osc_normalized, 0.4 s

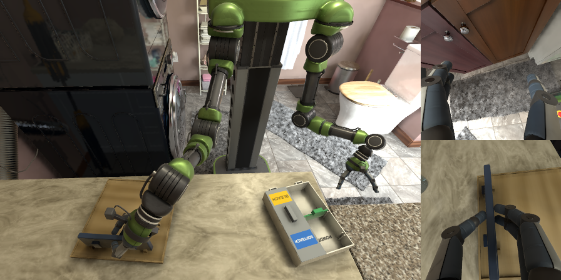R 732 -595 1066, -10 -67 -74, -99 15 0, 11, tips 0 -15 146, 12 14 147, -12 13 148. L 489 395 782, 61 2 -79, -37 -87 -32, 126, tips 0 75 145, 12 -74 147, -12 -74 147. Camera 961 -366 1643, -71 7 -70, 10 100 0

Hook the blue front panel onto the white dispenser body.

[0.000, 0.000, 0.000, 0.000, 0.000, 0.000, 1.00, 0.000, 0.054, -0.023, 0.000, -0.033, -0.014, 0.000, -0.033, -0.019, 0.000, 0.000, 0.000, 0.000, 0.000, 0.000, -1.00, 0.000, 0.000, 0.000, 0.000, 0.000, 0.000, 0.000, 0.000, 0.000]
